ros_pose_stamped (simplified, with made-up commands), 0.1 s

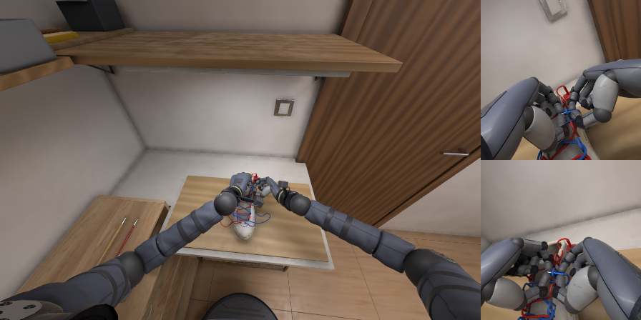R 552 -13 973, 7 86 -50, 99 -10 -3, 0, tips 17 36 106, 19 53 107, 6 44 67, -10 41 60, -22 40 54. L 555 -1 981, 37 -27 -89, -91 7 -41, 0, tips 18 -37 106, 19 -52 108, 6 -44 67, -10 -41 59, -21 -41 53. Base. Camera 132 6 1560, 71 6 -70, 8 -100 0
right_pose: {position: {x: 0.5522, y: -0.0132, z: 0.9729}, orientation: {x: -0.648, y: -0.575, z: -0.362, w: 0.345}}
right_gripper: {position: 0.0000}
right_thumb: {thumb_x: 0.0172, thumb_y: 0.0359, thumb_z: 0.1056}
right_index: {index_x: 0.0191, index_y: 0.0531, index_z: 0.1073}
right_middle: {middle_x: 0.0064, middle_y: 0.0443, middle_z: 0.0671}
right_ring: {ring_x: -0.0102, ring_y: 0.0414, ring_z: 0.0601}
right_little: {little_x: -0.0216, little_y: 0.0402, little_z: 0.0543}
left_pose: {position: {x: 0.5551, y: -0.0006, z: 0.9813}, orientation: {x: -0.640, y: 0.730, z: -0.233, w: 0.051}}
left_gripper: {position: 0.0000}
left_thumb: {thumb_x: 0.0176, thumb_y: -0.0370, thumb_z: 0.1065}
left_index: {index_x: 0.0193, index_y: -0.0520, index_z: 0.1078}
left_middle: {middle_x: 0.0060, middle_y: -0.0444, middle_z: 0.0667}
left_ring: {ring_x: -0.0096, ring_y: -0.0410, ring_z: 0.0591}
left_little: {little_x: -0.0214, little_y: -0.0406, little_z: 0.0533}
base: {forward: 0.0000, left: 0.0000, turn_left: 0.000}

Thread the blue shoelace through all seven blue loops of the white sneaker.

right_pose: {position: {x: 0.5524, y: -0.0124, z: 0.9729}, orientation: {x: -0.648, y: -0.575, z: -0.362, w: 0.345}}
right_gripper: {position: 0.0026}
right_thumb: {thumb_x: 0.0172, thumb_y: 0.0329, thumb_z: 0.1066}
right_index: {index_x: 0.0181, index_y: 0.0611, index_z: 0.1083}
right_middle: {middle_x: 0.0065, middle_y: 0.0443, middle_z: 0.0711}
right_ring: {ring_x: -0.0102, ring_y: 0.0414, ring_z: 0.0641}
right_little: {little_x: -0.0213, little_y: 0.0402, little_z: 0.0568}
left_pose: {position: {x: 0.5550, y: -0.0004, z: 0.9811}, orientation: {x: -0.640, y: 0.730, z: -0.233, w: 0.051}}
left_thumb: {thumb_x: 0.0176, thumb_y: -0.0402, thumb_z: 0.1050}
left_index: {index_x: 0.0199, index_y: -0.0484, index_z: 0.1059}
left_middle: {middle_x: 0.0060, middle_y: -0.0444, middle_z: 0.0665}
left_ring: {ring_x: -0.0097, ring_y: -0.0411, ring_z: 0.0590}
left_little: {little_x: -0.0212, little_y: -0.0406, little_z: 0.0532}
